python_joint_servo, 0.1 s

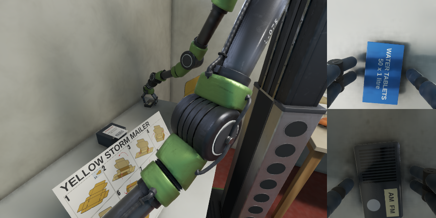R joints 36 20 47 24 -29 133, 522 -536 22, -2 -14 -99, -99 16 0, 80, tips 0 -49 146, 12 48 147, -12 48 147. L joints 42 20 45 45 -43 85, 510 559 23, 9 23 -97, 94 -35 0, 71, tips 0 45 146, 12 -43 147, -12 -43 147. Torso joints 811. Base. Camera 248 585 582, 12 -87 -48, -99 -14 0
right.servo_j([0.631, 0.352, 0.812, 0.416, -0.511, 2.328])
right.gripper.move(0.080)
right.move_thumb(0.000, -0.049, 0.146)
right.move_index(0.012, 0.048, 0.147)
right.move_middle(-0.012, 0.048, 0.147)
left.servo_j([0.739, 0.355, 0.794, 0.790, -0.759, 1.475])
left.gripper.move(0.071)
left.move_thumb(0.000, 0.045, 0.146)
left.move_index(0.012, -0.043, 0.147)
left.move_middle(-0.012, -0.043, 0.147)
torso.move(0.811)
base.move(0.000, 0.000, 0.000)

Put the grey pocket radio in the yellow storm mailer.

right.servo_j([0.631, 0.353, 0.810, 0.416, -0.510, 2.328])
right.gripper.move(0.077)
right.move_thumb(0.000, -0.045, 0.146)
right.move_index(0.012, 0.044, 0.147)
right.move_middle(-0.012, 0.044, 0.147)
left.servo_j([0.738, 0.356, 0.793, 0.790, -0.758, 1.475])
left.gripper.move(0.068)
left.move_thumb(0.000, 0.041, 0.146)
left.move_index(0.012, -0.039, 0.147)
left.move_middle(-0.012, -0.040, 0.147)
